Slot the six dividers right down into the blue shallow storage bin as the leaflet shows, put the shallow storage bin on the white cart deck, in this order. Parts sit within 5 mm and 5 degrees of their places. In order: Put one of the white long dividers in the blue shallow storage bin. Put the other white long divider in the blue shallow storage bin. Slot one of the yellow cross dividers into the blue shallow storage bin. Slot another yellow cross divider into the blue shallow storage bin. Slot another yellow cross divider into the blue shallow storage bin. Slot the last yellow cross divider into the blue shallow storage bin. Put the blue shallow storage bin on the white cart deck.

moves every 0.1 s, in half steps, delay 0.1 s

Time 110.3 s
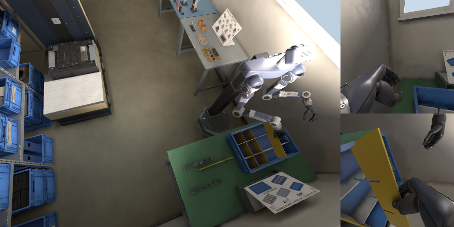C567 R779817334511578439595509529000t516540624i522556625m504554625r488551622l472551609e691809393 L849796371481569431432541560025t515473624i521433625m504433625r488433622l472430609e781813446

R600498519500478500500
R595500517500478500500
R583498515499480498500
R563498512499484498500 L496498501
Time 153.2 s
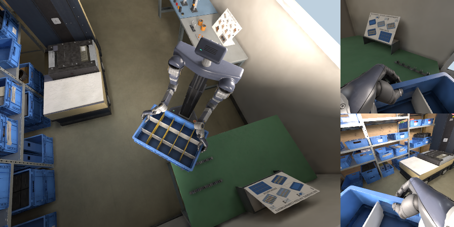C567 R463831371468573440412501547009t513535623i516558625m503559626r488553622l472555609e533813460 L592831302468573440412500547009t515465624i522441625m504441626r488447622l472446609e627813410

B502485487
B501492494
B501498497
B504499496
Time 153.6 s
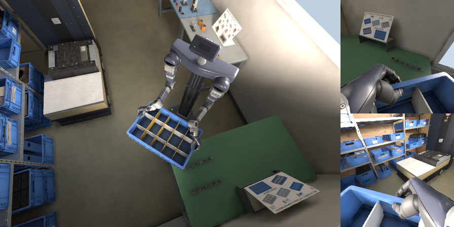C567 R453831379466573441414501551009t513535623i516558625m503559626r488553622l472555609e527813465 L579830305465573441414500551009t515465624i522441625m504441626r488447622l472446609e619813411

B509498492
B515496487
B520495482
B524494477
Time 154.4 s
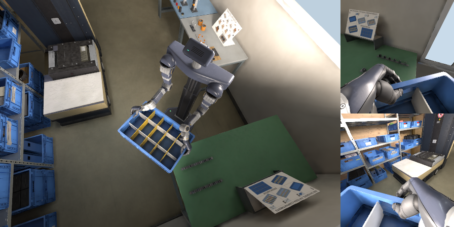C567 R435831381459573445420500560009t513534623i516558625m504559626r488553622l472555609e517813459 L553831293459573445420500560009t515465624i522441625m504441626r488447622l472446609e602813395

B545487458
Rt508529487i504480492m501488494 B548486454
B551485451
Ri500483493 B554484449
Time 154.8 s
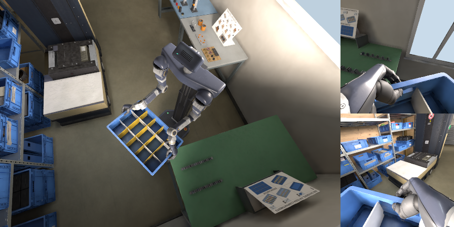C567 R413831386453573451428500570009t514534623i520558625m504559626r488553622l472555609e504813453 L518831285452573451428500569009t515465624i520441625m504441626r488447622l472446609e580813379

R504492505500500500500i495490497 B557483446
Ri495489496 B558483444
Ri498484494 B560483443
B561482442
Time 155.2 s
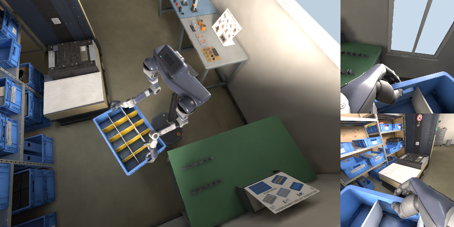C567 R385831398445573460441500581009t515535623i523559626m503559626r488553622l472555609e486813448 L472831280445573460441500580009t515465624i520441625m504441626r488447622l472446609e550813363

B562481441
R502494506 B562481441
B562482441
B561482441
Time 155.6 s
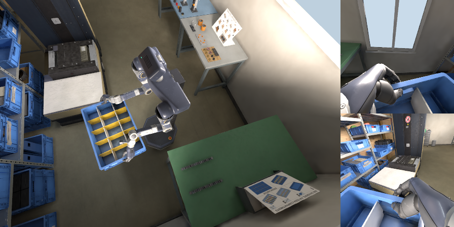C567 R358831415439573470456500590009t516535623i523559626m503559626r488553622l472555609e466813447 L422831284439573470456500590009t515465624i520441625m504441626r488447622l472446609e513813351

B561482442
B560482443
B558483445
B556483447
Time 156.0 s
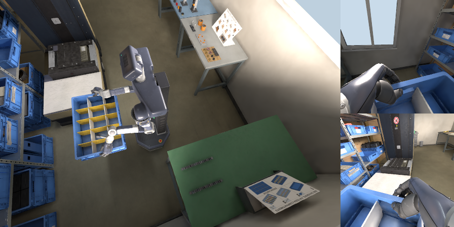C567 R334831437434573482473500596009t516535624i523559626m503559626r488553622l472555609e447813449 L374831296434573482473500596009t515465624i520441625m504441626r488447622l472446609e476813346

B553484449
B550485451
B548487454
Rt506528488i497483493 B545488458
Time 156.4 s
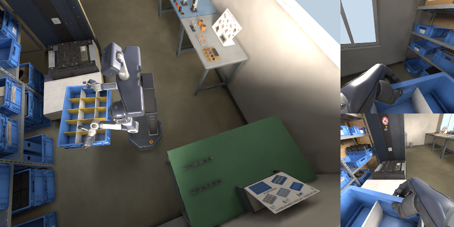C567 R317831460432573492489500599009t516535624i523559626m503559626r488553622l472555609e430813453 L333831315432573492488500599009t515465624i520441625m504441626r488447622l472446609e442813348

B540489462
B536490465
B533491469
B528492473
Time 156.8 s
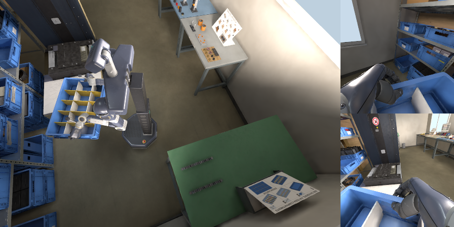C567 R306831479432573501501500600009t515535624i522559626m503559626r488553622l472555609e418813459 L305831333432573500500500600009t515465624i520441625m504441626r488447622l472446609e417813352

B523494478
B519495483
B514497487
B508498492
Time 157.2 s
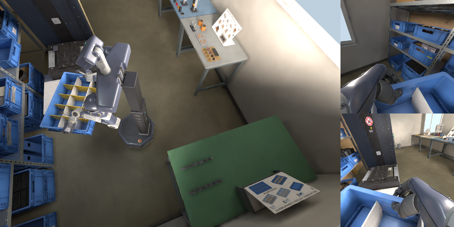C567 R301831491432573505508500600009t515535624i522559626m503559626r488553622l472555609e411813462 L290831345432573505508500600009t515465624i520441625m504441626r488447622l472446609e403813356

hold
hold
hold
hold
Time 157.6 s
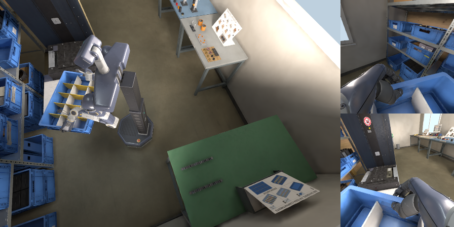C567 R300831493432573506509500600009t515535624i522559626m503559626r488553622l472555609e410813463 L287831347432573506509500600009t515465624i520441625m504441626r488447622l472446609e400813357

hold
hold
hold
hold
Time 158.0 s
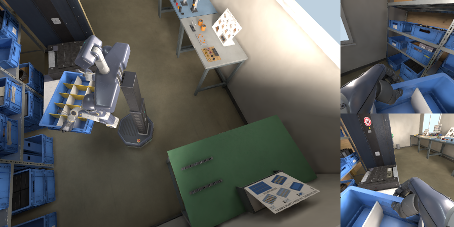C567 R300831493432573506509500600009t515535624i522559626m503559626r488553622l472555609e409813463 L287831347432573506509500600009t515465624i520441625m504441626r488447622l472446609e400813357

hold
B501501499
B503504495
B507509489
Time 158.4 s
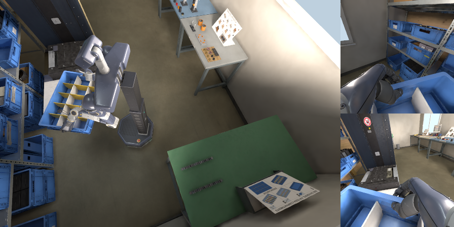C567 R300831493432573506509500600009t515535624i522559626m503559626r488553622l472555609e409813463 L287831347432573506509500600009t515465624i520441625m504441626r488447622l472446609e400813357

B511514483
B515519478
B518524473
B522529467
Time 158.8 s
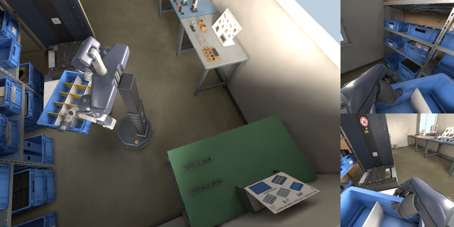C567 R300831494433573510514500599009t515535624i522559626m503559626r488553622l472555609e407813458 L279830349432573509514500599009t515465624i520441625m504441626r488447622l472446609e392813353

B525533461
B529536457
B532539453
Rt507528487i498482492m501487493 B535543448
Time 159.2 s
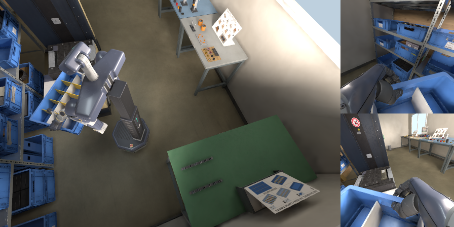C567 R297831493434573517526500597009t515535624i522559626m503559626r488553622l472555609e400813446 L261830352434573517525500597009t515465624i520441625m504441626r488447622l472446609e373813343

B537546444
B540548442
B542551439
B543553437
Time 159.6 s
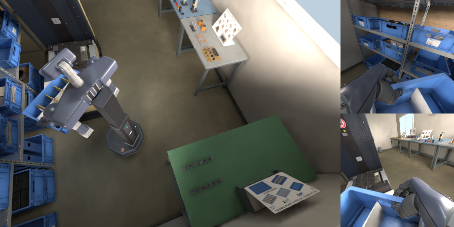C567 R295831494438573528541500591008t516535624i523559625m502558625r488553622l472555609e388813431 L234831361438573528541500591009t515465624i520441625m504441626r488447622l472446609e344813334

B544553435
B546554434
B546555433
B546555433
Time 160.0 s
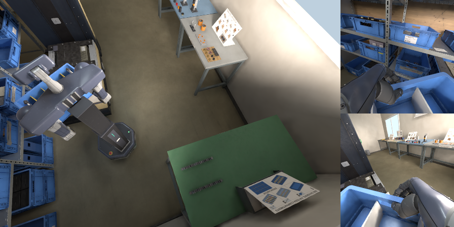C567 R291831496445573540559500581009t516535624i523559625m502558625r488553622l472555609e370813415 L206831377445573540558500581009t515465624i520441625m504441626r488447622l472446609e308813329

B546555433
B545554434
B544553435
B543552438
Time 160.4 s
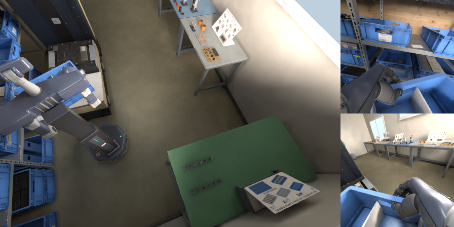C567 R288831498454573550574500567009t516535624i523559625m502558625r488553622l472555609e349813403 L180831400454573551574500567009t515465624i520441625m504441626r488447622l472446609e270813332

B541550440
B539547443
B536544446
B533541450
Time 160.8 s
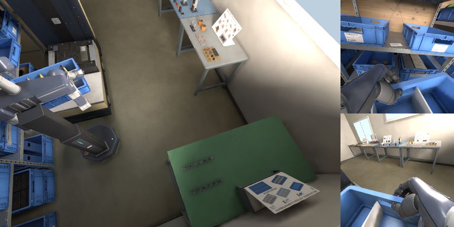C567 R286831501465573558585500552009t516535624i523559625m502558625r488553622l472555609e328813396 L161831425464573558585500552009t515465624i520441625m504441626r488447622l472446609e238813341

B530538454
B527535459
B524531464
B521526469
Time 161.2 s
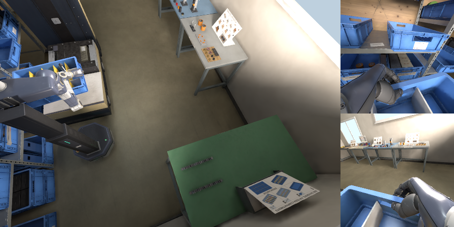C567 R285831504473573563592500539009t516535624i523559625m502558625r488553622l472555609e312813394 L151831446473573563592500540009t515465624i520441625m504441626r488447622l472446609e214813351

B517521475
B513517480
Lt506472487m501515492 B509512486
B505507492
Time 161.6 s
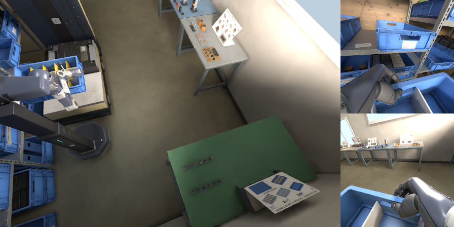C567 R284831505478573564595500532009t516535624i523559625m502558625r488553622l472555609e302813393 L146831458478573565595500532009t515465624i520441625m504441626r488447622l472446609e201813359

hold
hold
hold
hold
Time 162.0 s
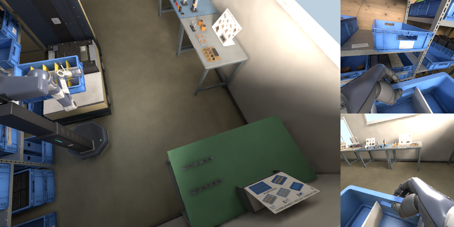C567 R285831505479573565595500530009t516535624i523559625m502558625r488553622l472555609e300813393 L145831460479573565595500531009t515465624i520441625m504441626r488447622l472446609e199813360

hold
hold
hold
hold
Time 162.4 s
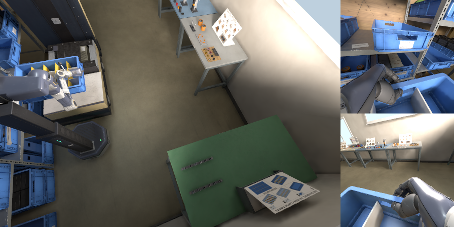C567 R285831506479573565595500531008t516535624i523559625m502558625r488553622l472555609e300813393 L146831461479573565595500531009t515465624i520441625m504441626r488447622l472446609e199813361

hold
hold
Ri497481492
R500498496 L500498496
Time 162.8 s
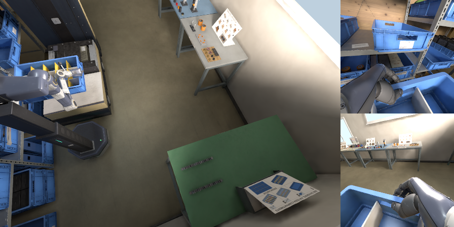C567 R285831505479573565595500531009t516535624i523559625m502558625r488553622l472555609e300813393 L146831460479573565595500531009t515465624i520441625m504441626r488447622l472446609e199813360

R500506496e499514503 L500506496e499514503
R502516495e499526503 L502516495e499526503
R502522495e499534503 L502522495e499534503
R502528495e499538503 L502528495e499538503
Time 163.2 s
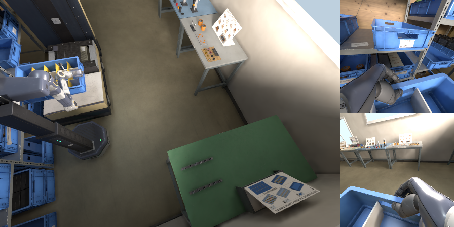C567 R285834505479573565595500531009t515535624i520559625m502558625r488553622l472555609e300815393 L146834460479573565595500531009t515465624i520441625m504441626r488447622l472446609e199815360

R500536496e499542503 L502536495e499542503
R500544496e498542501 L502544495e500542500
R500544496e498540501 L500544496e500540500
R502536495e501540502 L502536495e499540503
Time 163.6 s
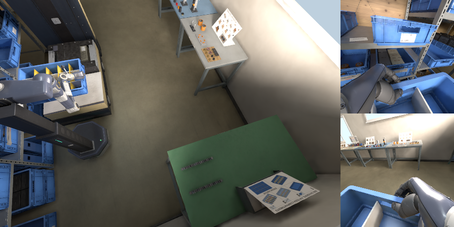C567 R285844506479573565595500531009t515535624i520559625m502558625r488553622l472555609e300824393 L146843460479573565595500531009t515465624i520441625m504441626r488447622l472446609e199824360

R502530495e500540504 L502530495e499540503
R502532495e499540503 L502532495e499540503
R502530495e497540503 L502532495e499540503
R500532496e499540503 L500532496e499540503
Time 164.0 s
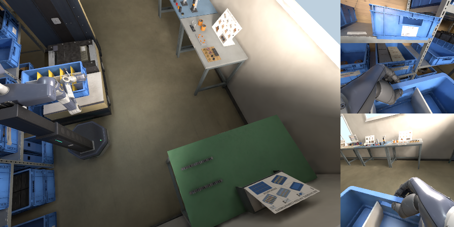C567 R285853505479573565595500531009t515535624i520559625m502558625r488553622l472555609e301833393 L146853460479573565595500531009t515465624i520441625m504441626r488447622l472446609e199833360

R500530496e499540503 L500530496e500540504
R500534496e499540503 L500532496e499540503
R502532495e499540503 L502532495e499540503
R502532495e499540503 L502532495e499540503
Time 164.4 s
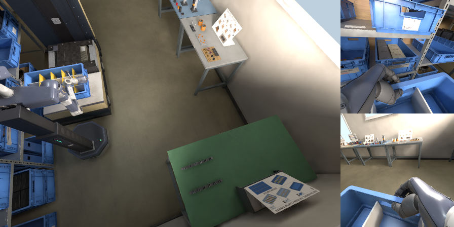C567 R285862505479573565595500531009t515535624i520559625m502558625r488553622l472555609e301842393 L145862460479573565595500531009t515465624i520441625m504441626r488447622l472446609e199842360

R500530496e499540503 L500530496e500540504
R500534496e499540503 L501532497e499540503
R500532496e499540503 L500532496e499540503
R502530495e499540503 L502530495e499540503
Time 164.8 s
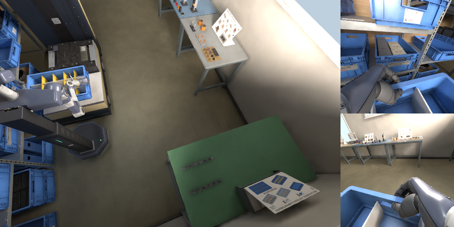C567 R285871505479573565595500531009t515535624i520559625m502558625r488553622l472555609e301851393 L145870460479573565595500531009t515465624i520441625m504441626r488447622l472446609e199851360

R502532495e499540503 L502532495e499540503
R502532495e497540503 L503532497e499540503
R500532496t506528488e497540503 L502532495e499540503
R501532497e499540503 L500532496e499540503
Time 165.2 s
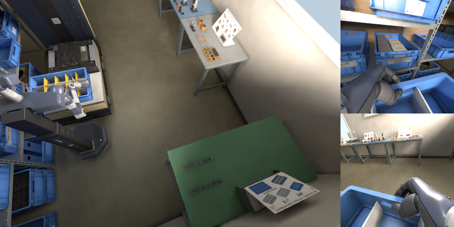C567 R285880505479573565595500531009t515535624i520559625m502558625r488553622l472555609e301859393 L146879460479573565595500531009t515465624i520441625m504441626r488447622l472446609e199859360

R500532496e499540503 L500532496e499540503
R500530496e499540503 L501530497e499540503
R503532497e499540503 L503532497e499540503
R500532496e499540503 L502532495e499540503
